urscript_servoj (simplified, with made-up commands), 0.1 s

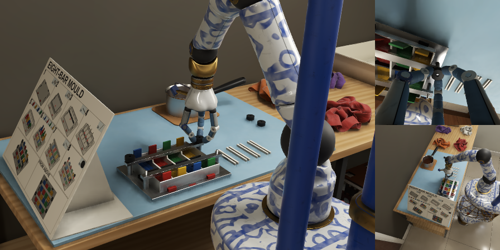R joints -38 23 -46 120 22 46 80, 441 -6 75, 0 0 -100, -19 -98 0, 19, tips 0 -17 146, 16 8 146, -14 10 146. Torso joints 445. Base. Camera -595 789 701, 74 -53 -41, -57 -82 4
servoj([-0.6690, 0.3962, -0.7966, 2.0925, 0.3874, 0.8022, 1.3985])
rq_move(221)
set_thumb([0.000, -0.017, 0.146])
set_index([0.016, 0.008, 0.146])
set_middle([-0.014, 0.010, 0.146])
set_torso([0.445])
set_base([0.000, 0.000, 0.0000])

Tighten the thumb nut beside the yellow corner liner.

servoj([-0.7300, 0.4246, -0.8760, 2.0895, 0.4407, 0.8217, 1.7084])
rq_move(247)
set_thumb([0.000, 0.008, 0.131])
set_index([-0.013, -0.007, 0.125])
set_middle([0.012, -0.012, 0.124])
set_base([0.000, 0.000, -0.0001])
